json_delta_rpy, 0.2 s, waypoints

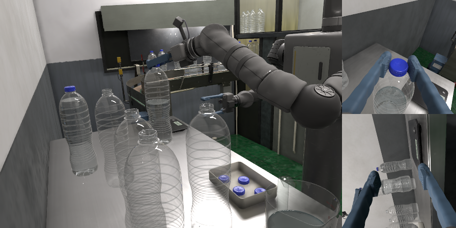R 374 -385 75, 99 16 0, 0 0 -100, 70. L 655 -109 347, 61 -75 -26, -78 -63 0, 29. Camera 811 816 437, -20 -94 -29, -97 23 -8

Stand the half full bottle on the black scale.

{"right": {"position": {"x": -0.3, "y": 0.1, "z": 0.1}, "rotation": {"roll": 0.0, "pitch": -0.1, "yaw": 0.0}}, "left": {"position": {"x": -13.4, "y": -74.5, "z": 3.9}, "rotation": {"roll": -0.5, "pitch": 0.1, "yaw": -2.5}, "grip": 0.00}}
